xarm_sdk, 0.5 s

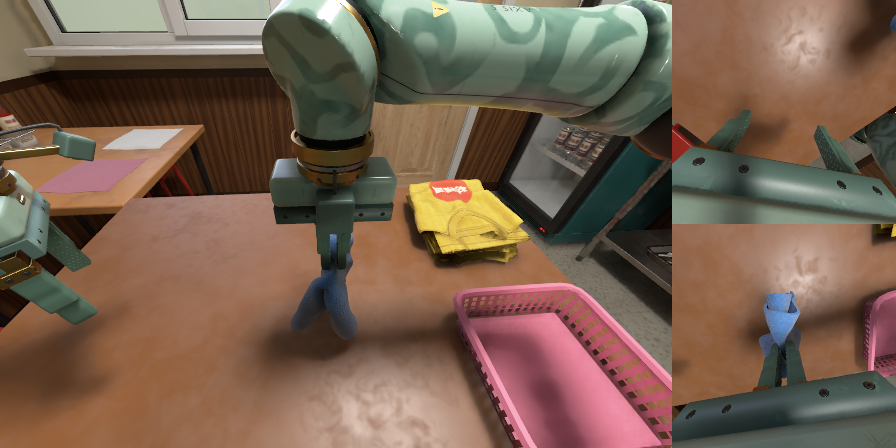R 470 -26 164, -1 0 -100, -5 -100 0, 8. L 472 274 152, 0 -9 -100, -81 -58 5, 89. Base. Head -6 40. Camera 265 -8 391, 76 -8 -64, -10 -99 0
right.set_servo_cartesian([470.4, -26.0, 163.9, -179.9, 0.5, -2.6])
right.set_gripper_position(61)
left.set_servo_cartesian([471.5, 274.1, 151.9, 177.2, -4.1, -54.1])
left.set_gripper_position(686)
base.move(0.0, 0.0, 0.0)
head.move(-5.7, 40.0)

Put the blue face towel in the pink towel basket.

right.set_servo_cartesian([455.7, -36.2, 171.9, -180.1, 0.7, -2.5])
right.set_gripper_position(37)
base.move(0.0, 0.1, 0.0)
head.move(-5.8, 40.0)
